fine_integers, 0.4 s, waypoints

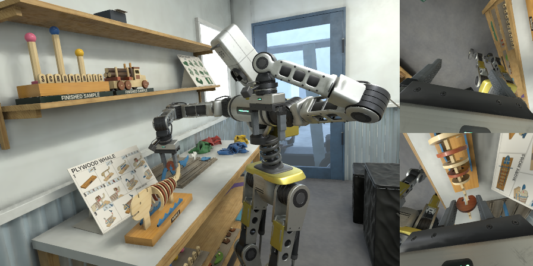R 412 -182 200, -15 -16 -98, 71 -71 0, 44. L 248 328 390, 0 0 -100, 0 -100 0, 110. Base. Camera 756 973 553, -40 -90 -18, -91 41 -9
41161,-18241,19975,28077,11615,-3102,4449,24834,32815,39011,31412,-6,4,11000,0,0,0

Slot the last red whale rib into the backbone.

41365,-17769,18456,28095,11630,-3053,3450,24822,32807,39009,31404,-38,-1,11000,0,-1,-2
